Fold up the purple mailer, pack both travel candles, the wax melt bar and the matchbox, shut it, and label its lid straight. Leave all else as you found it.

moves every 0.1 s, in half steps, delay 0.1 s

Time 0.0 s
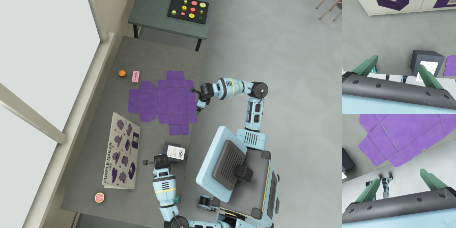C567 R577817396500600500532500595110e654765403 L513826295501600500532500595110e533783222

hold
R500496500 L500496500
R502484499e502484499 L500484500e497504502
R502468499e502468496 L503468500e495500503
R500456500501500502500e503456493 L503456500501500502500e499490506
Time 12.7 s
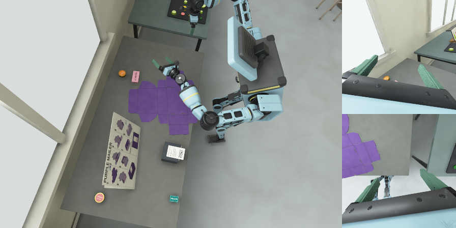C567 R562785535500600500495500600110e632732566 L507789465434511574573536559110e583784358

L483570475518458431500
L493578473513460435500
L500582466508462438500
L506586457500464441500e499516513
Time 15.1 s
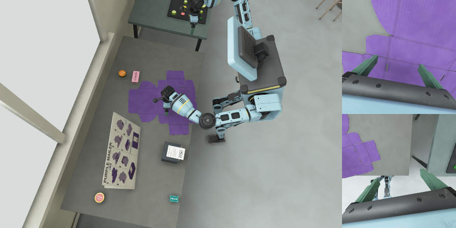C567 R562785535500600500495500600110e632732566 L523854409500600500496500600110e584798362

hold
R501500504
R501502512498502501500
R501504519498506504500
R501504529496508505500e520512518
R504506537495510506500e527514520
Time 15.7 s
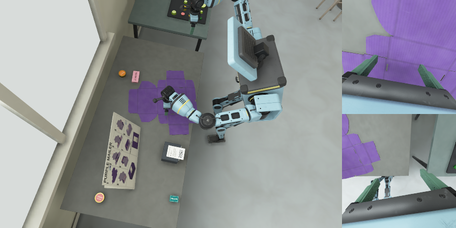C567 R562785537499600499497501600110e634733568 L523854409500600500496500600110e584798362

R503512542493510507500e530522525
R503518547491512509500e532530529 L500500500
R504522551490514510500e535536532
R506528550488514511500e536544534
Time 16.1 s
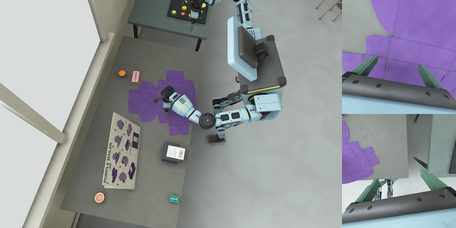C567 R562787547493600494505506600110e640738573 L523854409500600500496500600110e584798362

R506534547487512509500e536550534
R504544544485512510500e533558533
R498552536484512511500e530568533
R496560525482510510500e521576529
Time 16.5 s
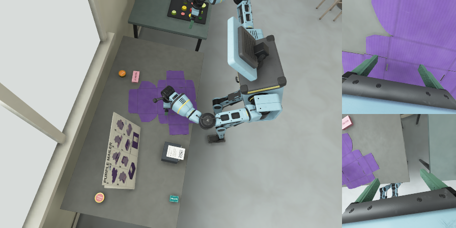C567 R564795557484598485514517597110e648749581 L523854409500600500496500600110e584798363

R491564511481506511500e516584526
R485568496481504511500e507586520
R478572476480500509500e495588513
R470572457480496509500e483590507
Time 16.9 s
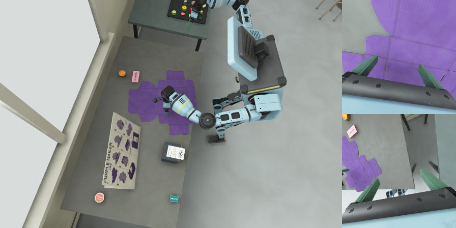C567 R562809560475593472518532593110e651767586 L523854409500600500496500600110e584798363

R464570442480494509500e474588501
R462566432483494507500e463586492
R462560424487492502500e450580484
R467562425490492492500e441568478
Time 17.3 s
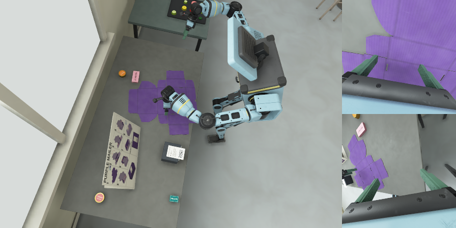C567 R554824549470586458511547588110e646787586 L523854409500600500496500600110e584798363

R471558427494492487500e434554473
R475556430499492484500e431546468
R477550428506492484500e428536463
R477542428510490483500e425524460
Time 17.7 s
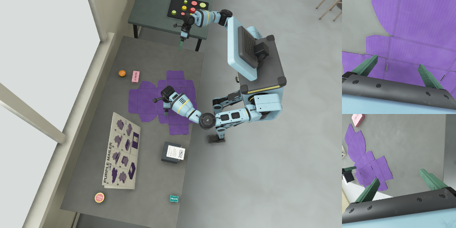C567 R547837533480585452510550586110e631800581 L523854409500600500496500600110e584798363

R477532428512488486500e426512457
R478524430516488489500e426504454
R480516436519488489500e431496453
R480510443521488492500e432490452
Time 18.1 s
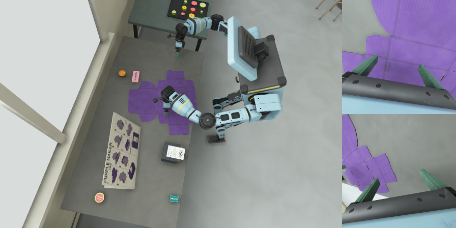C567 R542845517494591459508541591110e615803571 L523854409500600500496500600110e584798363

R479504449522490497500e442482455
R481500455523490498500e446478455
R482494464523492498500e449474455
R482492471522494499500e457474459
